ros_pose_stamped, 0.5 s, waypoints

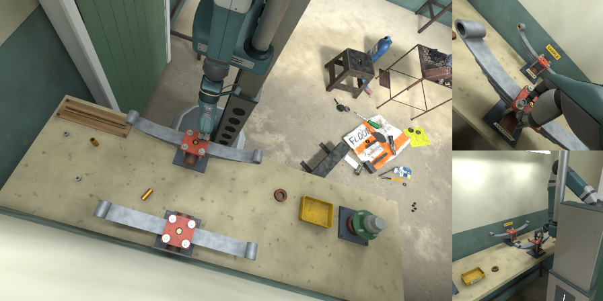R 16 380 144, 0 0 -100, -7 100 0, 11, tips 16 30 124, 15 68 126, 6 44 74. Base. Camera 0 741 866, -9 -41 -91, -95 -24 21
pose: {position: {x: 0.0157, y: 0.3801, z: 0.1441}, orientation: {x: 0.037, y: -0.999, z: -0.001, w: 0.001}}
gripper: {position: 0.0107}
thumb: {thumb_x: 0.0161, thumb_y: 0.0300, thumb_z: 0.1241}
index: {index_x: 0.0150, index_y: 0.0679, index_z: 0.1259}
middle: {middle_x: 0.0063, middle_y: 0.0436, middle_z: 0.0742}
base: {forward: 0.0000, left: 0.0000, turn_left: 0.000}

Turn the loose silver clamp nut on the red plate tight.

pose: {position: {x: -0.0065, y: 0.3801, z: 0.1443}, orientation: {x: 0.067, y: -0.998, z: -0.001, w: 0.001}}
gripper: {position: 0.0095}
thumb: {thumb_x: 0.0154, thumb_y: 0.0298, thumb_z: 0.1246}
index: {index_x: 0.0150, index_y: 0.0644, index_z: 0.1247}
middle: {middle_x: 0.0061, middle_y: 0.0429, middle_z: 0.0734}
